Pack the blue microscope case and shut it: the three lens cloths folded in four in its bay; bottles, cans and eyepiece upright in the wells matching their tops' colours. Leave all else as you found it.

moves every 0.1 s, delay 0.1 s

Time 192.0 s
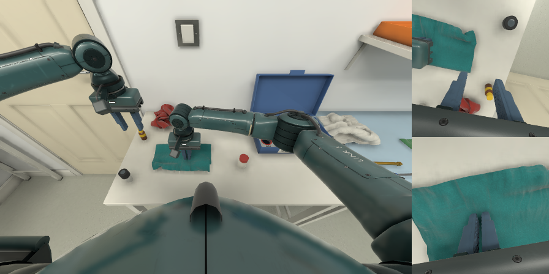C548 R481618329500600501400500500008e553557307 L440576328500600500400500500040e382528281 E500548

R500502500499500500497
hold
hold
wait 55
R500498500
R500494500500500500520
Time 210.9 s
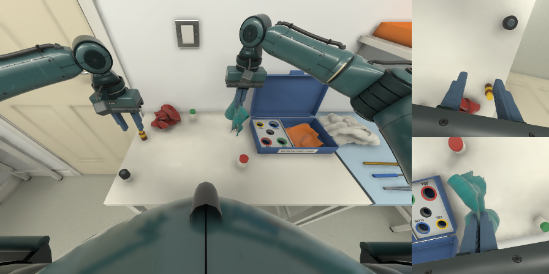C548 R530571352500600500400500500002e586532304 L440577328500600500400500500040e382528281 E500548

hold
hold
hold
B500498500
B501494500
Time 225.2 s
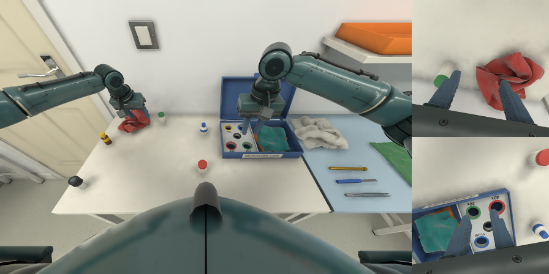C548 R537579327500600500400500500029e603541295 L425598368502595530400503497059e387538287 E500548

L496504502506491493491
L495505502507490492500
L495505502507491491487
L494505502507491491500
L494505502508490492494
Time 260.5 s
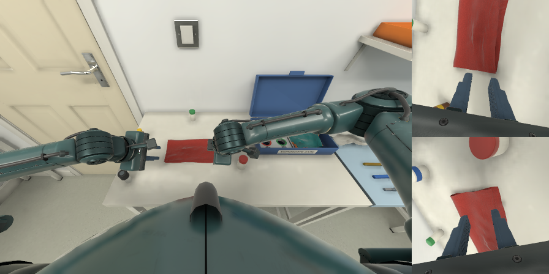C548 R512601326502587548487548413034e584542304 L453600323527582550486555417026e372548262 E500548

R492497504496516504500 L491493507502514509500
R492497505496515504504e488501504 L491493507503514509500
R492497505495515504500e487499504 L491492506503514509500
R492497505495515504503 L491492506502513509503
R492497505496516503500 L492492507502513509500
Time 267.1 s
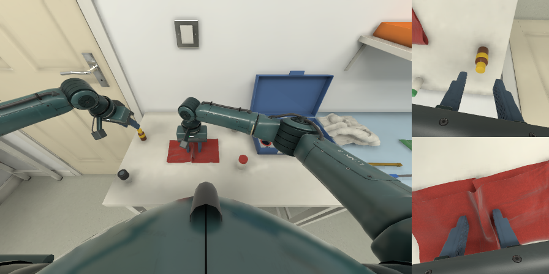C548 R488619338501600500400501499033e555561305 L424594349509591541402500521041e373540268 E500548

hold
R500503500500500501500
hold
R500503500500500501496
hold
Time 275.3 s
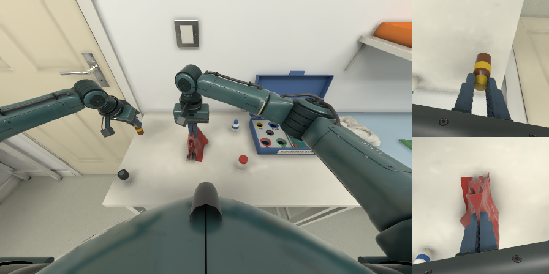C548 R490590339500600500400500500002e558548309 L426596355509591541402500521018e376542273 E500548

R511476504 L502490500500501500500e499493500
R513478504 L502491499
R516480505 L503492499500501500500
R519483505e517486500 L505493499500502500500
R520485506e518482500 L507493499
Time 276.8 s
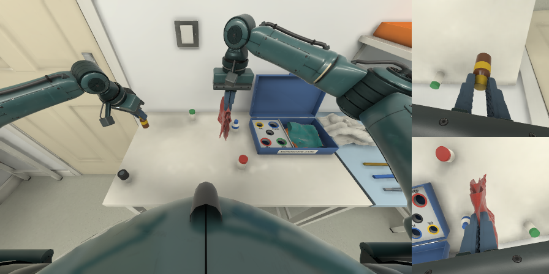C548 R523570349500600500400500500002e582533306 L438584353514591540405500533018e378538277 E500548

R519499508 L507495499500502500500
R515499506 L505497499
R510499504 L503498499500501500500
R505500502
hold
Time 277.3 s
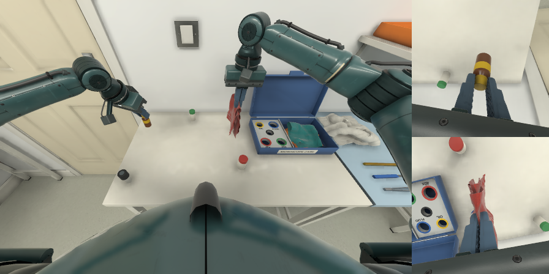C548 R529570351500600500400500500002e585533305 L440583353515590540406500535018e379538278 E500548

hold
hold
hold
hold
hold
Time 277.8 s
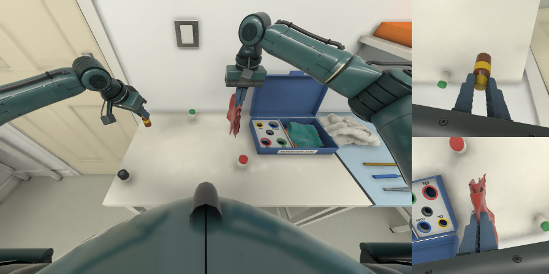C548 R529570351500600500400500500002e585533305 L440583353515591540406500535018e379538278 E500548

hold
hold
hold
B500497500
B501491500
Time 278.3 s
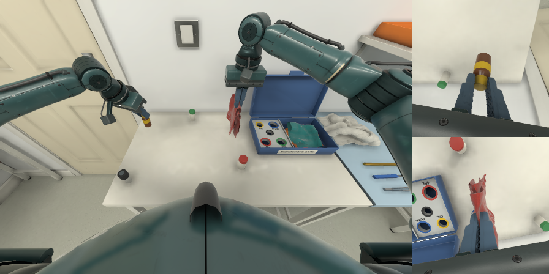C548 R529570351500600500400500500002e585533305 L440583353515590540406500535018e379538278 E500548

B502484500
B503478500
R501500500 B503473500
B503469500
B504467500
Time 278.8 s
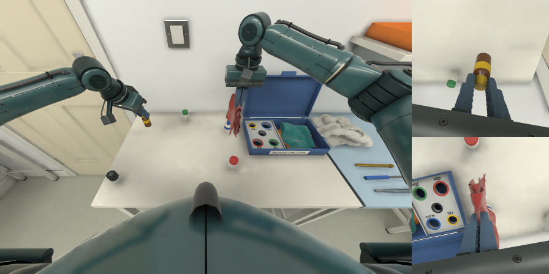C548 R529570351500600500400500500002e586533305 L440583353515590540406500535018e379538278 E500548

B504466500
B504466500
B504467500
B503470500
B503475500
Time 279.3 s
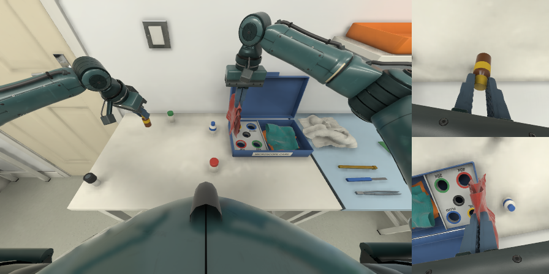C548 R529570351500600500400500500002e584533304 L439583353515591540406500534018e377538278 E500548

B502480500
B502486500
B501493500
hold
hold
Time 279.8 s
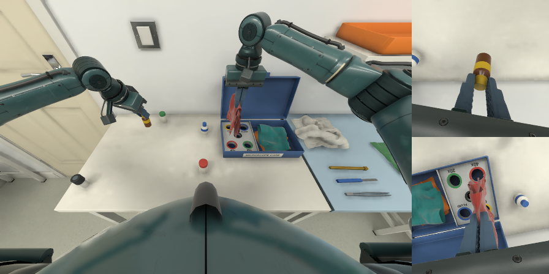C548 R529570351500600500400500500002e586533305 L440583353515591540406500534018e379538278 E500548

hold
hold
hold
hold
hold
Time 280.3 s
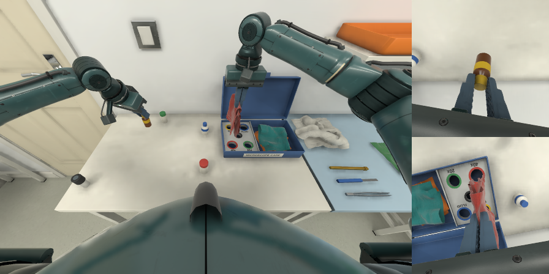C548 R529570351500600500400500500002e585533305 L440583353515591540406500535018e379538278 E500548

hold
hold
hold
hold
hold
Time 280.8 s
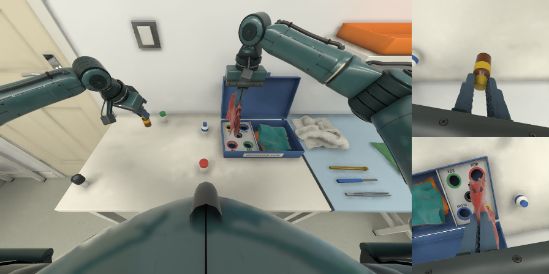C548 R529570351500600500400500500002e585533305 L439583353515591540406500534018e379538278 E500548

hold
hold
hold
hold
hold
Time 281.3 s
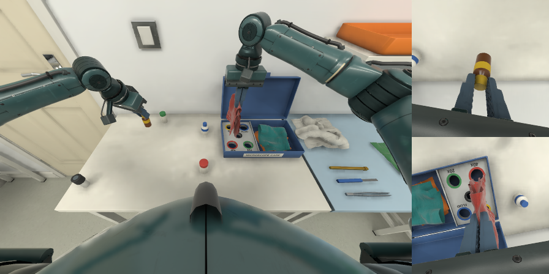C548 R529570351500600500400500500002e585533305 L439583353515591540406500534018e379538278 E500548

hold
R503502500
R507505501
R511509501
R514511502
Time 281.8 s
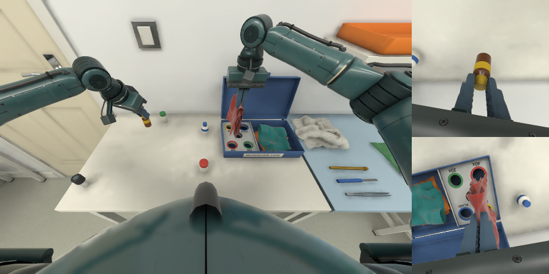C548 R532572351500600500400500500002e587534304 L439583353515591540406500535018e379538278 E500548

R515511502
R515512502
R515512501501500501500
R515512501
R515511501500500502500
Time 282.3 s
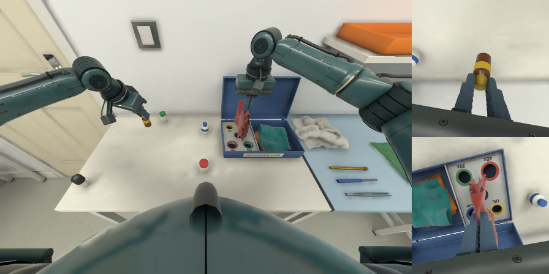C548 R540578352499600500400499500002e594538301 L439583353515591540406500535018e379538278 E500548

R515512500500500503500
R514512500500500504500
R515512499500500504500
R515511500500501504500
R515512500500501504500
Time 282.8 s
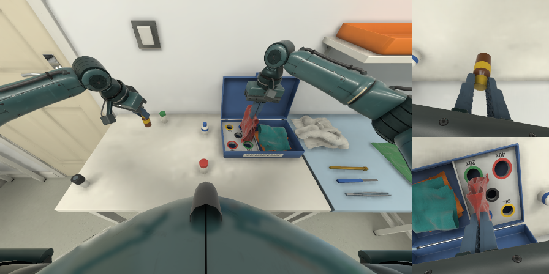C548 R548585352493600500400493501002e601542296 L439583353515591540406500535018e379538278 E500548

R514512500500500505500
R515512500500500505500
R516511500500500505500
R516510500500500505500
R516509500500500505500
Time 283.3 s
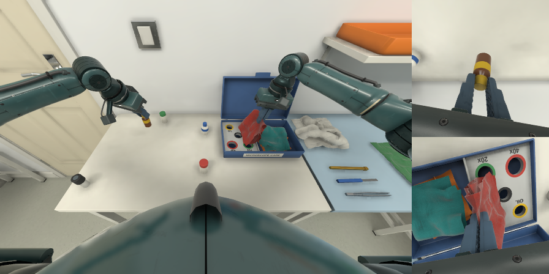C548 R556591352483599500401483501002e607546290 L439583353515591540406500535018e379538278 E500548

R517509500500500506500e513502487
R517509500500500506500
R517509500500500506500
R517509500500500506500
R517509501501500507500
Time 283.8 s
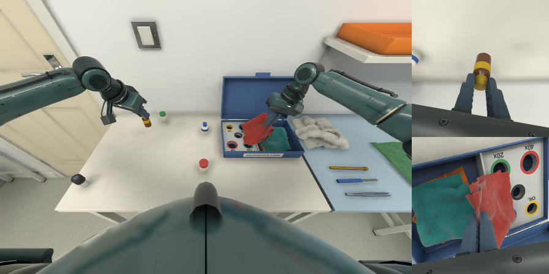C548 R565596352473596500404473500002e613548284 L439583353515591540406500535018e379538278 E500548

R517509500500500507500
R517508500500500506500
R516507500500500506500
R513506500500500505500
R510505500500500504500
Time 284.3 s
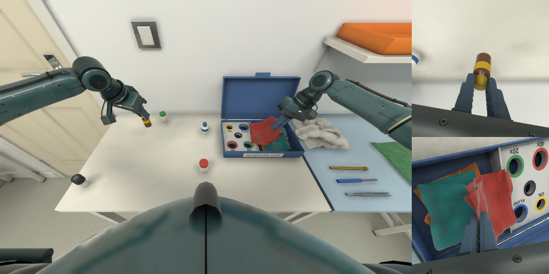C548 R574600352462592500408462500002e616550280 L439583353515591540406500535018e379538278 E500548

R507503500500500503500
R504502500
hold
hold
hold
hold
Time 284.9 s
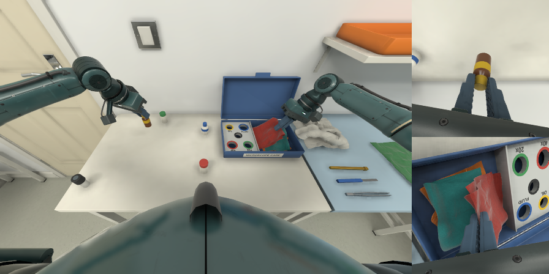C548 R576601352459591500409459500002e617551279 L439583353515591540406500534018e379538278 E500548

R501501500500500501500
R504503500500500502500
R507505500500501503500
R509507500501501504500
R510508500501500504500
R510508499500500504500
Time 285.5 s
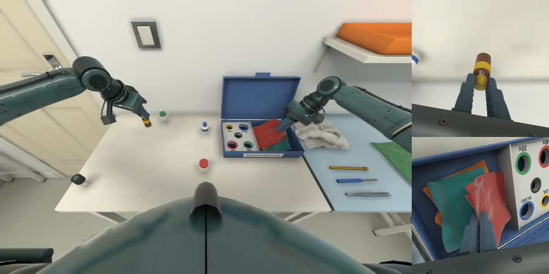C548 R579604352454589501411454500002e617552277 L439583353515591540406500535018e379538278 E500548

R509508500500500503500
R508510500500500502500
R505510500500500502500
R503508500
R503506500500500501500
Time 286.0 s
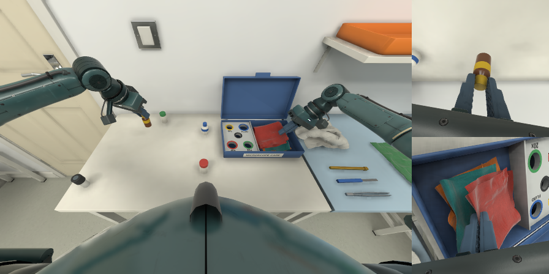C548 R583609352451587501413451500002e617554277 L439583353515591540406500535018e379538278 E500548

R502505500
hold
hold
hold
R500500500500500500520
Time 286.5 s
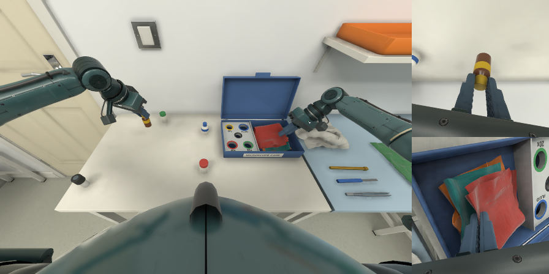C548 R583610352450587501413450500002e617555277 L439583353515591540406500534018e379538278 E500548

hold
hold
hold
hold
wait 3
R501498500
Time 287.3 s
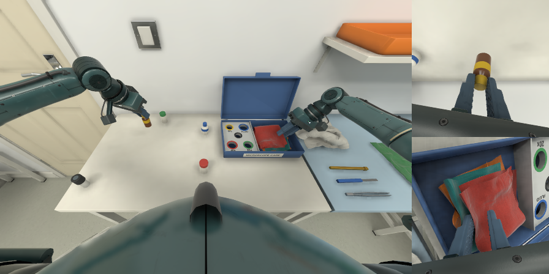C548 R583610352450587501413450500022e617555277 L439583353515591540406500535018e379538278 E500548

R503495500
R505491500
R506489500
R507488500
R508488500
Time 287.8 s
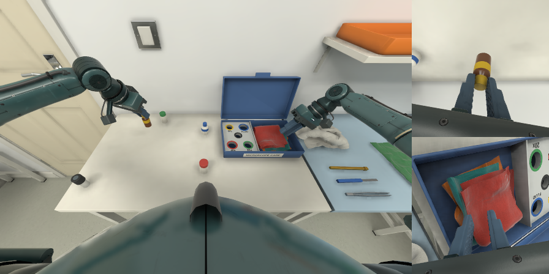C548 R586606352450587501413450500022e618553276 L439583353515591540406500535018e379538278 E500548

R508488500
R506488500
R504492500
R502496500
hold
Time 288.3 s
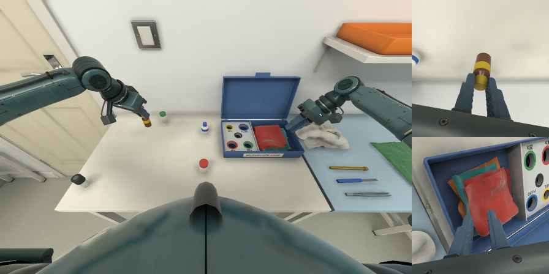C548 R589601352450587501413450501022e619551276 L439583353515591540406500535018e379538278 E500548

hold
hold
R498500498502500498500
R497499496504501496500e508495491
R496497494506502494500e512492485
R495496493508502493500
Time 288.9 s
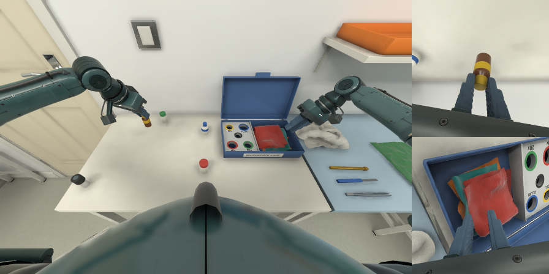C548 R588600351454588504411454500022e622550272 L439583353515591540406500535018e379538278 E500548

R494496492509502493500
R493497491509502492500
R490495492508502492500
R485494493506501491503
R479492495504500490500
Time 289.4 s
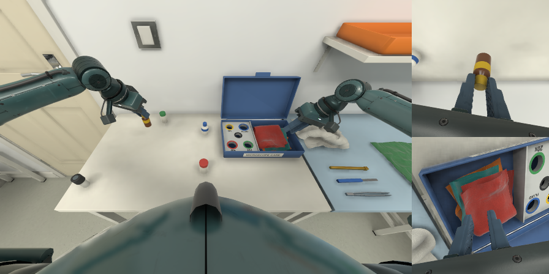C548 R583598346469593521405469496024e626546264 L439583353515591540406500534018e379538278 E500548

R474490496501499489500
R470490496500498489500
R469491497500498489500
R468493500500498492500
R466494504501497495505
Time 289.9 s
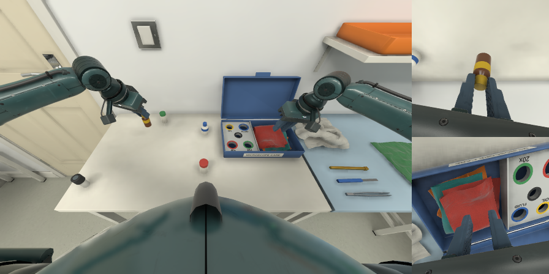C548 R569593345486597522401487494025e621546274 L439583353515591540406500534018e379538278 E500548

R465496506502497497500
R465496507503496499503
R465497507503496499500e482499521
R465497508502497499500
R464496508502497499500
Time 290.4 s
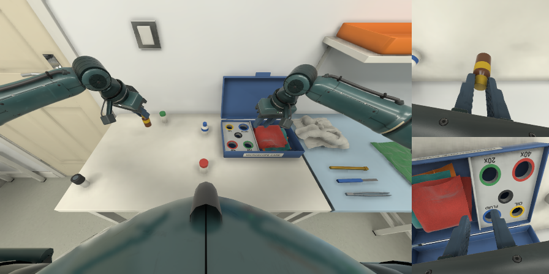C548 R550591348489596525401493487032e611547286 L439583353515590540406500534018e379538278 E500548

R465496507503496499504
R465496507503496499500
R465497507503497499500
R465497508503497499500
R465498508502496499503
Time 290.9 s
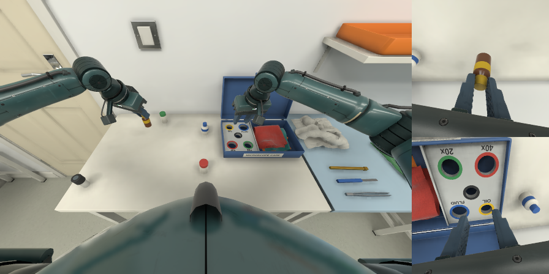C548 R529589353490595530402496480036e598548297 L439583353515591540406500534018e379538278 E500548

R466501509502496499500
R466504510502496499500
R466506511503496499500e472498513
R467508511503497500500
R471508510502497500500
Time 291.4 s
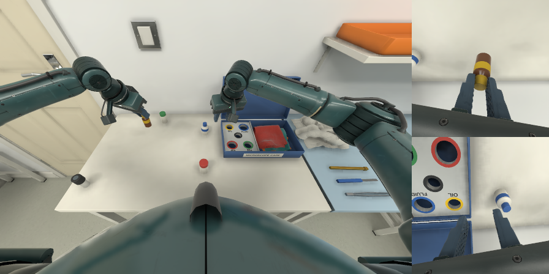C548 R511591359490594533404499473039e582548304 L439583353515591540406500534018e379538278 E500548

R474507508501497500500
R481505506501498500500
R487503505501498500500
R493501503501499500500
hold
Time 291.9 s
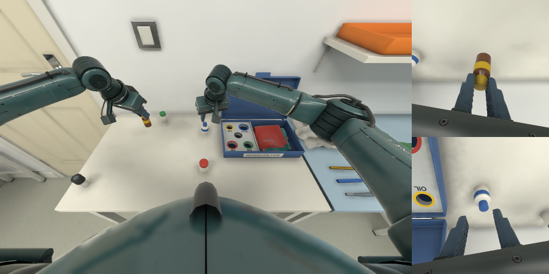C548 R502593362489593534405500470039e573549307 L440583353515591540406500534018e379538278 E500548

hold
hold
R500504501
R499508503
R497513504
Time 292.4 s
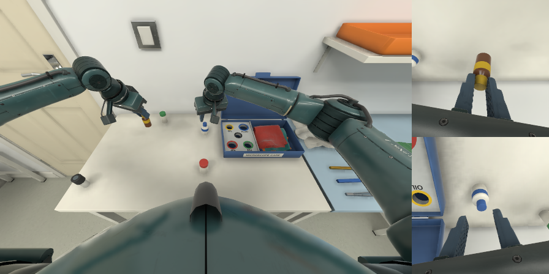C548 R501595363489593534405500470039e573550307 L439583353515591540406500535018e379538278 E500548

R497516506500500500497
R497517507
R498517507
R497516505
R498513505
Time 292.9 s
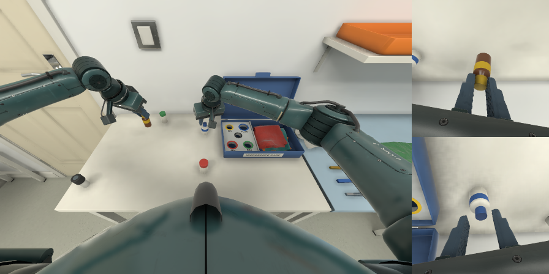C548 R500604366489593534405500470036e570554306 L439583353515591540406500534018e379538278 E500548

R499509504
R499507502
R500504501
hold
hold
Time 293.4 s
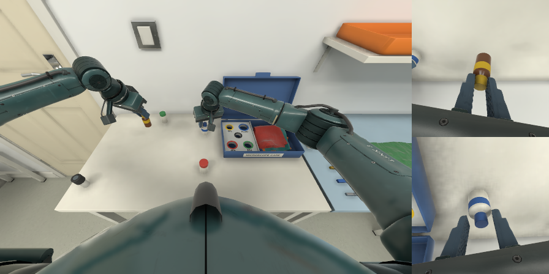C548 R500607367489593534405500469036e568555306 L439583353515591540406500534018e379538278 E500548

R500500500500500500497
hold
hold
R500499500500500500497
hold
R500500500500500500497
